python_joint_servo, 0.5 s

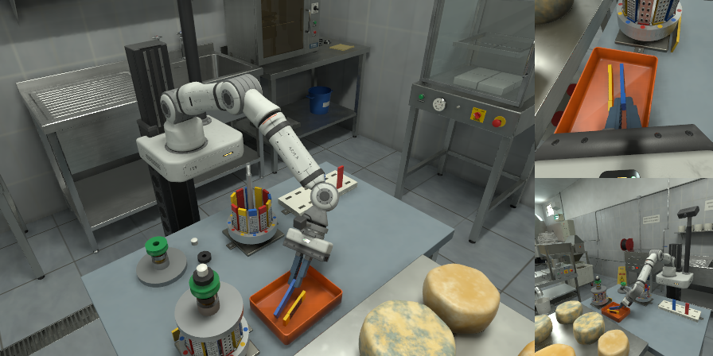R joints -2 65 61 -53 54 106, 801 -124 49, 19 -64 -74, -96 -30 1, 7. Torso joints 540. Base. Camera 1273 -574 777, -66 52 -54, 64 77 -4
arm.servo_j([-0.027, 1.135, 1.072, -0.916, 0.950, 1.858])
arm.gripper.move(0.007)
torso.move(0.540)
base.move(0.000, 0.000, 0.000)

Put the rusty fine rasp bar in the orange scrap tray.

arm.servo_j([-0.027, 1.143, 1.070, -0.924, 0.946, 1.867])
arm.gripper.move(0.018)
